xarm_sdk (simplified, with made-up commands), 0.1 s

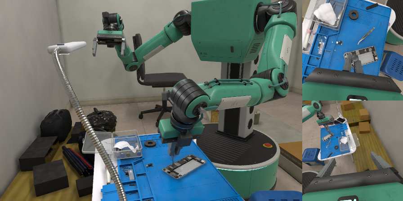R 594 -278 329, 54 50 -68, 73 -68 8, 110. L 716 187 73, -21 -40 -89, -87 49 -2, 9. Camera 1198 578 410, -68 -68 -28, -70 71 -3
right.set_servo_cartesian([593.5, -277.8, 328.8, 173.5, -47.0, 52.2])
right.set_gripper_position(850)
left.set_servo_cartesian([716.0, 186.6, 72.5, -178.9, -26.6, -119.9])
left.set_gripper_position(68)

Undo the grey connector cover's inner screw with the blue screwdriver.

right.set_servo_cartesian([593.8, -277.8, 328.5, 173.4, -47.0, 52.2])
left.set_servo_cartesian([715.5, 186.3, 73.5, -178.9, -26.6, -119.9])
left.set_gripper_position(4)
